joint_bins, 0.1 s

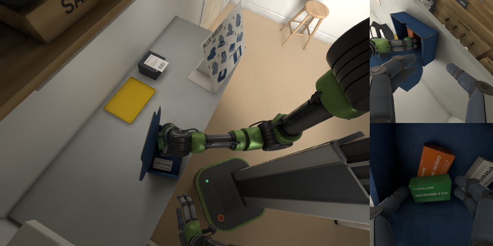R joints 13 -12 109 -39 -81 -89, 418 -369 847, 24 -3 -97, 15 99 0, 79, tips 0 -49 146, 12 48 147, -12 47 147. L joints -31 -1 108 2 -88 -72, 429 -100 930, 3 -76 -64, 36 61 -71, 52, tips 0 35 146, 12 -33 146, -12 -34 147. Torso joints 696. Base. Camera 459 -156 1617, -21 -33 -92, -94 33 9

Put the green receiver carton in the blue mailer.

128 128 128 128 128 128 138 128 130 128 128 126 128 128 125 128 128 128 128 128 128 128 104 128 128 128 128 128 128 128 128 128 128 128 128 128
